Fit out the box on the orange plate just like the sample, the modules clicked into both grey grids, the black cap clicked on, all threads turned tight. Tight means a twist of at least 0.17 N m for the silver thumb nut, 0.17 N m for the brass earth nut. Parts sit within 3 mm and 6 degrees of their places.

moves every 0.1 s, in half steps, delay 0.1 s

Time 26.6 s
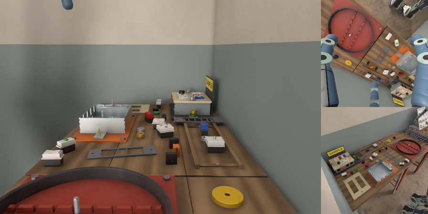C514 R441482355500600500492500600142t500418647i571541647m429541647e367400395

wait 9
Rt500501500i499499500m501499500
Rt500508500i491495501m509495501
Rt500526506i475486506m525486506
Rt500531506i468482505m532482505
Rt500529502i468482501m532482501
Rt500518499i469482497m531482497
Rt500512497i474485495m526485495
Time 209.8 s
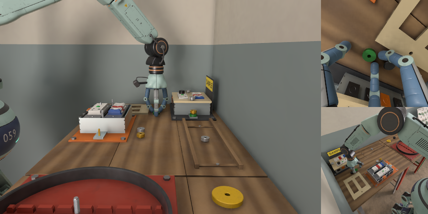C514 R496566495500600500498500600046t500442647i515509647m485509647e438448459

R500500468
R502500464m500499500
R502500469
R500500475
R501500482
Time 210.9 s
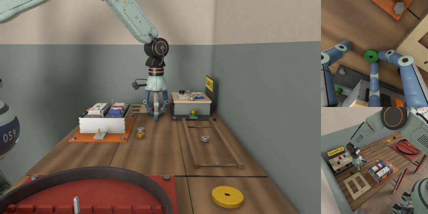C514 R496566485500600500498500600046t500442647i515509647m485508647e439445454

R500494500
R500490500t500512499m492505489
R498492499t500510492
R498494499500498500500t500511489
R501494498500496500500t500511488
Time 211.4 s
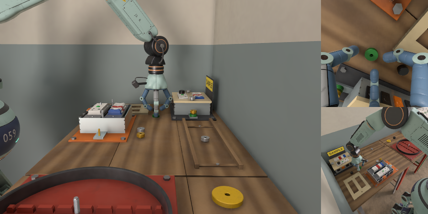C514 R496564484500600500498500600044t500463640i522513633m477513633e438444454

R501494498500494500500t500512493i497498498m503498498
R499494497500492500500t500513496i484491490m516491490
R499496497500490500500t500500501i501500500m499500500
R500498496500488500500t500499499
R500500496500488500500
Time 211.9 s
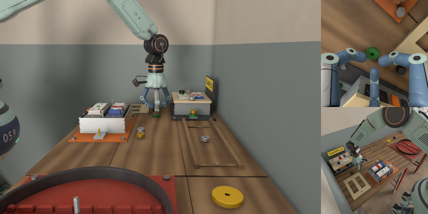C514 R496562484500600500489500599032t500473634i519511631m481511631e438443453

R500500496500488500500
R500500496500488500500
R499500497500490500500
R499500497500494500500
R499500497500496500500
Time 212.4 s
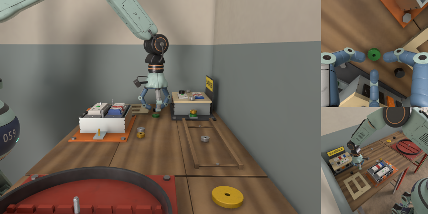C514 R496562483500600500480500598037t500473632i523513632m477513632e438443453

hold
hold
hold
R500512500
R500522500
R500526500
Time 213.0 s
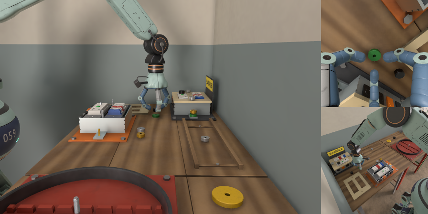C514 R496564482500600500479500598037t500473632i523513632m477513632e438444453

R500526500
R500524500
R500518500
R500510500
hold
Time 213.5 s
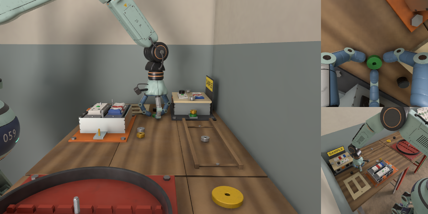C514 R496570483500600500479500598037t500473632i523513632m477513632e440447454

Rm500501501
hold
Rt500507501i495498501m505498501
Rt500512501i490495501m510495501
Rt500511500i490494500m510494500
Rt500503500i496497500m504497500
Rt500498498i498499497m502499497
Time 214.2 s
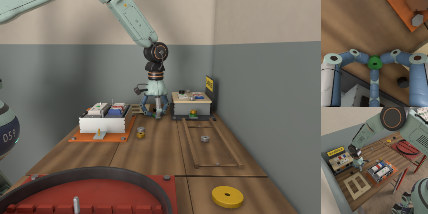C514 R496569483500600500479500598024t500481634i518510634m482510634e440447454

Rt500499497i497498496m504498496
hold
Rm503499498
Ri497499499
hold
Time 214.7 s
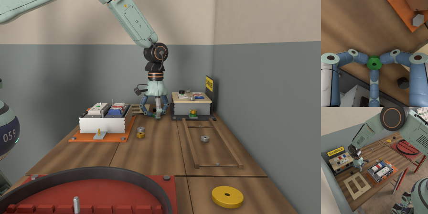C514 R496570483500600500479500598025t500479631i518510631m482510631e440447454

hold
R500484500
R497462496
R489444482500504500500m502498499
R474438465500506500500
R460444445500508500500
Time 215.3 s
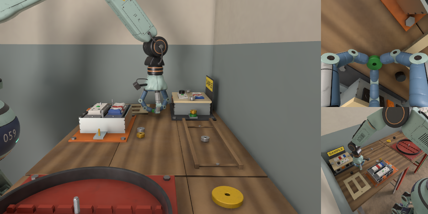C514 R494561480500600500481500598025t500479631i518510632m482510631e435438450

R451454429499508502500m503499499
R444468420501508503500
R442478419501508503500
R441484416499508502500
R440486415500508500500
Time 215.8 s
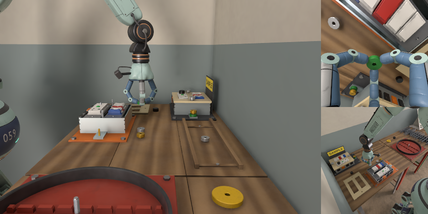C514 R480551460500600501488499599025t500479631i517510632m482510632e425422438

R441490416500510500500
R441492416499510502500
R441496416499508502500
R440498415499508502500
R441498416499508502500
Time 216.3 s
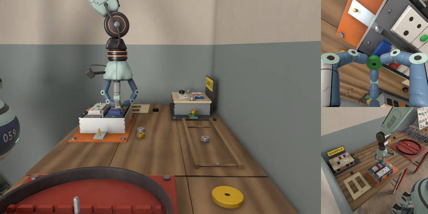C514 R464549437500600501497499600025t500479631i517510632m482510632e416413427

R446502424499508502500
R461522446
R481542473497502501500
R494548490
R499542497
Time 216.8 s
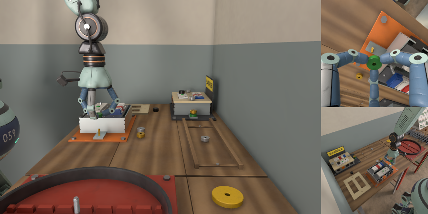C514 R454555423500600501501499600025t500479631i517510632m482510632e418415422

R500526500
hold
hold
Ri498498499
hold
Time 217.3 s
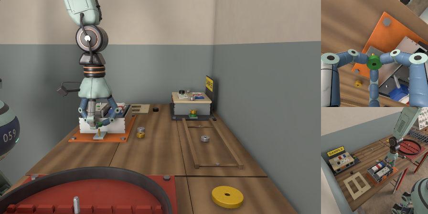C514 R454560422500600500501500600025t500479631i518510632m482510632e421417422

R503504499i498498498
R505508498i497499498
hold
R503502499501502498500t500501500m502498499
R500500500
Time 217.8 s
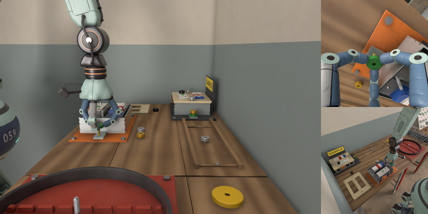C514 R455561422500600501502499600025t500479632i518509631m482510632e422418422

R500500500500500500500
R500500500i498499499
hold
R500502500
R500504500
R500506500
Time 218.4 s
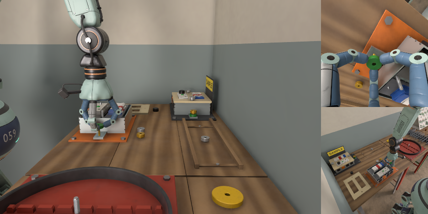C514 R454561422500600501502499600025t500479632i518509631m482509632e423418422

R500508500
R500508500m503499498
R499508502
R499512502
R500516500
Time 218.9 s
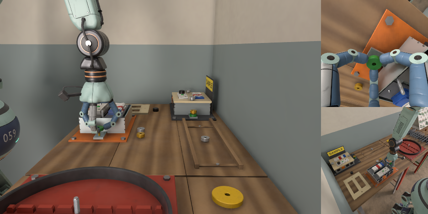C514 R454563422500600501502499600025t500479632i518509631m482509631e425419422

R500518500
R500516500
R500510500
hold
Rm502499499
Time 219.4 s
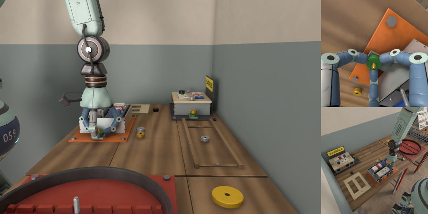C514 R454567422500600501502499600025t500479632i518509631m482509631e427422422

hold
Ri498500499
Rt500501500i499500500m501500500
Rt500499500i501501500m499501500
Rt500497500i503502500m497502500
Rt500496500i503502500m497502500
Ri503502500
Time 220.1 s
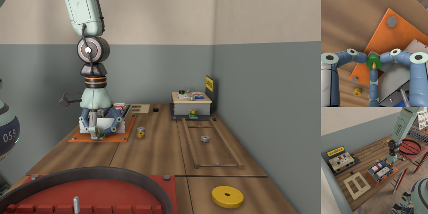C514 R455567422500600501502499600030t500476632i520509631m480510631e427422422

Rm498502500
Ri502502500
Rm498502500
R499500502i502502500
Ri501502500
hold
Ri501502501
hold
Ri501503501
R499494502i500503500m500502500
R499468502
R499438502
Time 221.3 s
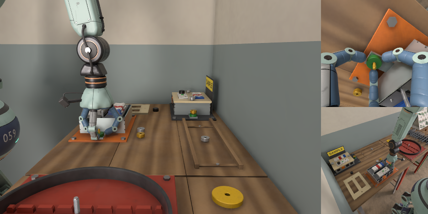C514 R454566422500600501502499600035t500474632i522512632m477512631e425420422

R500422500i501500500
R500420500i500499501m500500501
R500422500i500500501
R502428501
R500454500
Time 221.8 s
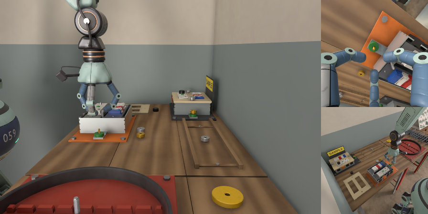C514 R454545422500600501502499600036t500474632i523513632m477513632e407408422

hold
hold
hold
Rt500499501m499501501
R500500500t500493506i506503506m494504506
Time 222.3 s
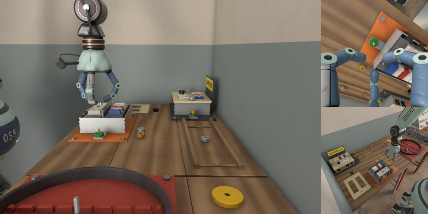C514 R454541422500600501502499600036t500474633i523513633m477513632e405407422

Rt500477514i521512514m479512514
Rt500462514i533519514m468519514
Rt500458508i537522508m463521508
Rt500467501i530517501m470517501
Rt500482498i517510498m483510498
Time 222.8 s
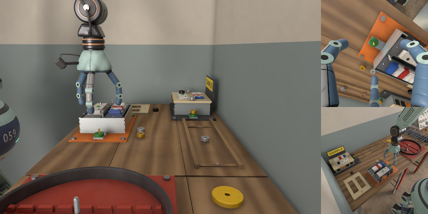C514 R454541422500600501502499600132t500426649i564537648m436537648e405407422

hold
hold
Rt500505500i495497500m505497500
Rt500521503i486492503m514492503
Rt500539506i468482506m532482506
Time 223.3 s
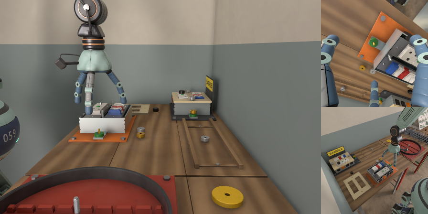C514 R454541422500600501502499600133t500426648i565537648m435537648e405407422

Rt500537503i468482503m532482503
Rt500528499i471483500m529483500
Rt500516496i481489496m519489496
Rt500512495i488493495m512493495
hold
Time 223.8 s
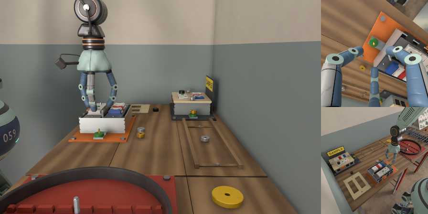C514 R454541422500600501502499600044t500470648i526515648m474515648e405407422

Rt500503498i497498498m503498498
hold
hold
R524498502500506500500t500503499i497498499m503498499
R551496503500514500500t500510496i488493495m512493495
R575502506500522500500t500504499i494497498m505497498
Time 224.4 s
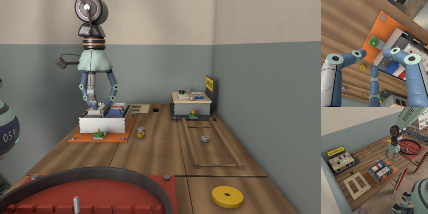C514 R458541423500600501505499600034t500475646i522513646m478513646e408408422

R586512507500528500500t500509497i488493495m512493495
R590524507500530500500t500495503i506504503m494503503
R586536507498530499500
R569550504498528499500m491505504
R548560504499524497500
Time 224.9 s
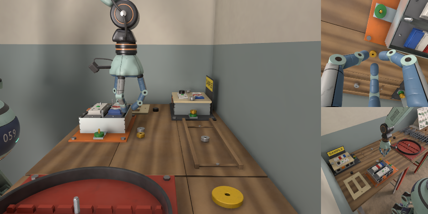C514 R480547424499600500531500595030t500476647i519512646m481511646e425420423

R527560501499520497500t500499500
R509552500501514498500i501500500
R502532501
R500510500
hold
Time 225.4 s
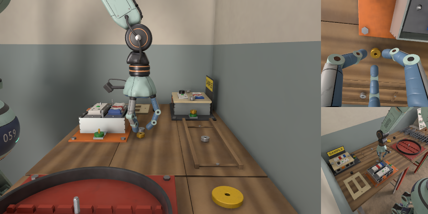C514 R485559425500600500543500590034t500475647i522513646m478512647e433427423

hold
R499508502
R500518504
R500522504
R499520502
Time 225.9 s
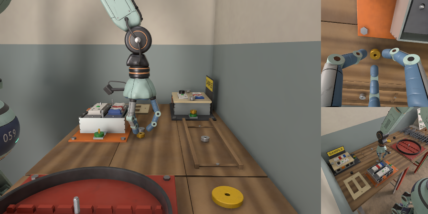C514 R485562425500600500543500590035t500475647i522513646m478512647e434429423

R500518500
R500516500
R500512500
hold
hold
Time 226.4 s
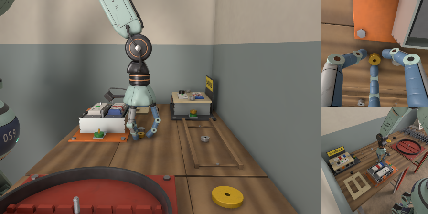C514 R485566425500600500543500590034t500475647i522513646m478512647e436431423

Rt500506500i495497500m505497500
Rt500512500i490494500m511494500
Ri490494500
Rt500506498i492496497m508495497
Rt500510494i487492492m514492491
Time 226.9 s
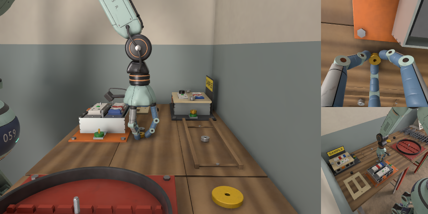C514 R485565425500600500543500590020t500483648i516509648m484509648e436431423

Rt500515491i482489488m519489487
Rt500514492i483490489
Rm517490490
hold
Ri482491490
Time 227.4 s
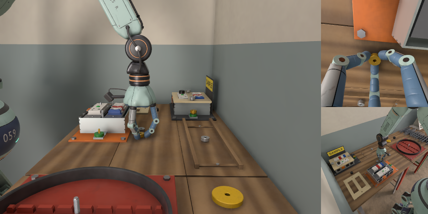C514 R485566425500600500543500590018t500483646i516508646m485509646e436431423

hold
R500494500500502500500
R498472499500512500500
R494448499500528500500
R479442497499550502500
R461446496499568502500
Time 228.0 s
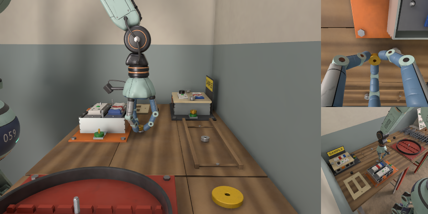C514 R483557425500600500561500579018t500483646i516508646m485509646e431425423

R446462495500578500500
R435478493500580500500
R429490492501578503500m516489490
R429498492501578503500
R427502491500580500500
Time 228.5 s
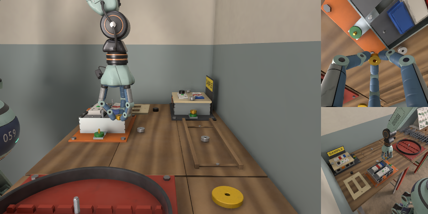C514 R466551423500600501598500518019t500483646i515509646m485508646e419415422

R431506491500574500500
R450518495500556500500
R471528498499536502500
R488522498501518503500
hold
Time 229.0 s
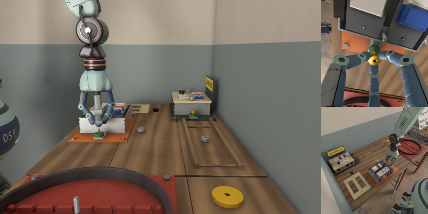C514 R454556422500600501596501473019t500483646i515509646m485508646e418414421

hold
hold
R502504501
R502508501
R502506501
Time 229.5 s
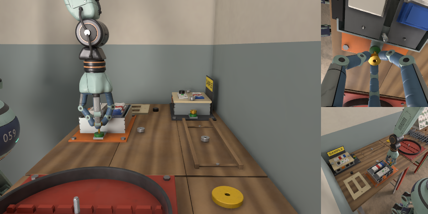C514 R454557422499600501596501473019t500483646i515509646m485508646e419415421

hold
hold
hold
R500504500499502497500
R500506500
R500506500
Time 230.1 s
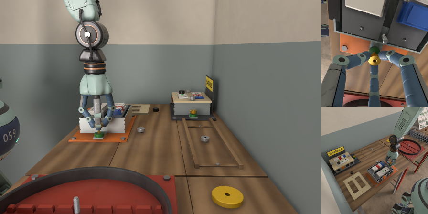C514 R454558422501600501596500472019t500483646i515509646m485508646e419415422

R500506500
R500508500
R500508500
R500508500
R500510500
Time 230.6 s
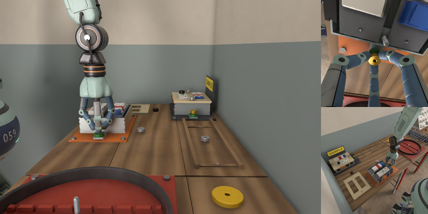C514 R454560422501600501596500472019t500483646i515509646m485508646e421417422

hold
hold
R500502500500524500500t500516492i480489487m520488488
R500502500501546503500t500519490i477487484m523486485
R499502497501554503500i476487484m523486484
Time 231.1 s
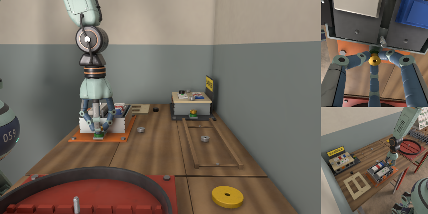C514 R455560422500600501590500457018t500483646i515508645m485508646e422417422

R498502499500558500500
R498502499500558500500
R498502499500554500500
R500502500500534500500
hold
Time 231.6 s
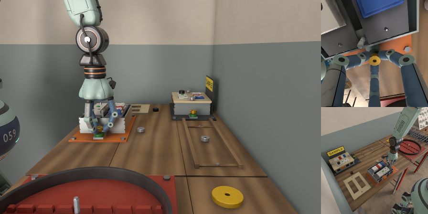C514 R454560422500600501562501422018t500483646i516507645m486508645e422417422

hold
R498502499500496500500t500515493i481491489m517488490
R498502499500488500500t500505498i493497497m506496497
R500502500499484502500t500499500i501500500m499501500
R500500500499482502500t500497500i502501500m498502500
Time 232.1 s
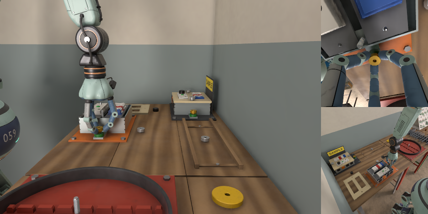C514 R455560422500600501567501426020t500482646i516509646m484509646e422417422

R498498499500482500500t500497500i502501500m498502500
R498492499500486500500
R500478500
R500472500500498500500
R500480500
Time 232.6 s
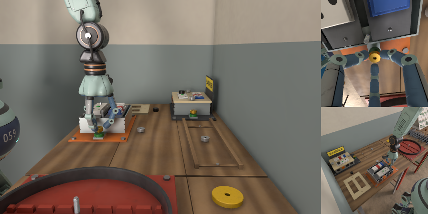C514 R454556422500600501574501433026t500479646i519510646m482510646e418415422

Rt500499500i501501500m499500500
Rm498501500
Rt500498500
Rt500508501i491496501m510494501
Rt500514501i488493501m512493501
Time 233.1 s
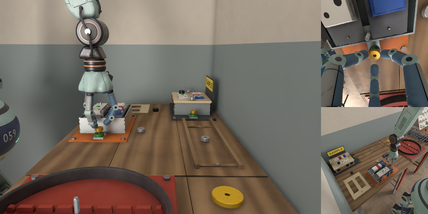C514 R454556422500600501574501433025t500479647i518510647m482510647e418414422

Rt500513500i489494500
Rt500507499
hold
hold
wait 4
R500500500500452500500
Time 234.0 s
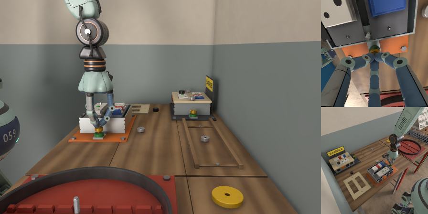C514 R454556422500600501574501433002t500492647i508504647m492504647e418414422

R500502500501402498500
R500502500501384498500
R500500500500384500500
R500500500500384500500
R500500500500382500500
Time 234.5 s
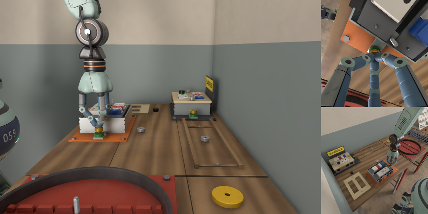C514 R454556422500600501597500526002t500492647i508504647m492504647e418414422

R500500500501382498500
R500500500501392498500
R500500500500432500500
R500500500
hold
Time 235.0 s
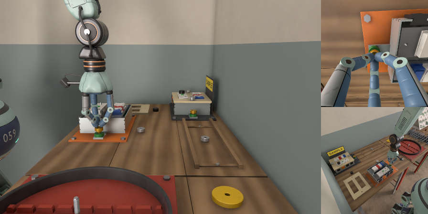C514 R454556422500600501553499585002t500492647i508504647m492504647e418414422

R500500500500500500500
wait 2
R500510500
R500518500500508500500
R500514500500548500500
R498514499499592502500i498500500
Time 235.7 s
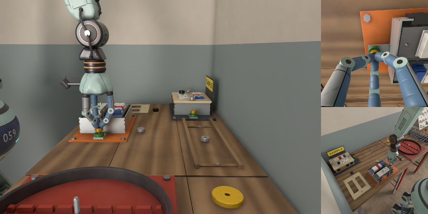C514 R455557422500600501565499576001t500492646i508504647m493504646e419415422

R498514499499614502500i497500500
R500514500501616503500t500501501i496500500m500499500
R498514499501618503500i495500500
R498514499499616502500t500502501i494500500
R500514500499616502500t500501500
